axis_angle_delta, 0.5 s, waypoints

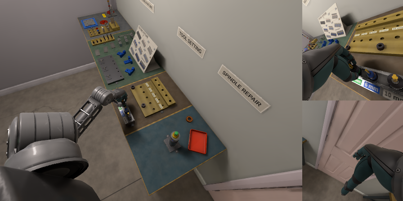R 344 -400 484, 0 0 -100, 100 0 0, 96, tips 15 -12 123, 21 106 124, 4 106 125, -13 107 122. L 245 563 68, 0 0 -100, -73 -69 0, 25, tips 15 -26 124, 24 -67 126, 6 -66 126, -10 -40 66. Base. Head 63 56. Camera 192 64 782, 25 50 -83, 89 -45 0

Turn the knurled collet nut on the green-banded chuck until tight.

right position: 0.0 0.0 0.0
left position: 0.1 -0.2 0.0; rotation: 0.01 0.01 1.00 20.1; gripper: 0.5; thumb: 0.1 -1.2 -0.3; index: -0.1 0.7 -0.1; middle: 0.0 0.7 -0.2; ring: 0.0 0.0 -0.1
base: 0.0 0.0 0.0
